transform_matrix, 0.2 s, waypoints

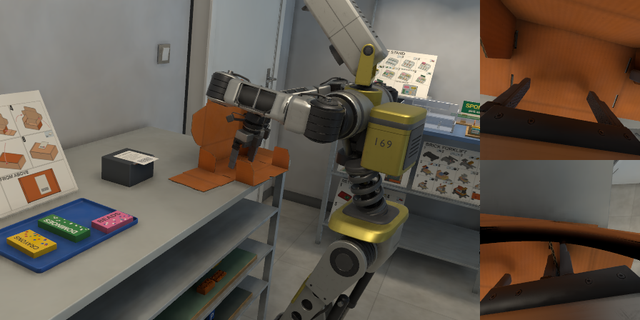R 498 -194 17, 18 6 -98, 33 -95 1, 3. L 437 -43 33, 20 1 -98, -1 -100 -1, 110. Base. Camera -392 1252 540, 52 -80 -31, -82 -57 10
right matrix: 0.929 0.326 0.177 0.498 0.321 -0.945 0.056 -0.194 0.186 0.006 -0.983 0.017; gripper: 0.003
left matrix: 0.980 -0.006 0.201 0.437 -0.007 -1.000 0.006 -0.043 0.201 -0.008 -0.980 0.033; gripper: 0.110
base: 0.000 0.000 0.000

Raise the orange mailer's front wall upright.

right matrix: 0.930 0.328 0.168 0.498 0.324 -0.945 0.052 -0.194 0.175 0.006 -0.985 0.006; gripper: 0.004
left matrix: 0.955 -0.005 0.297 0.392 -0.007 -1.000 0.005 -0.057 0.297 -0.007 -0.955 0.034
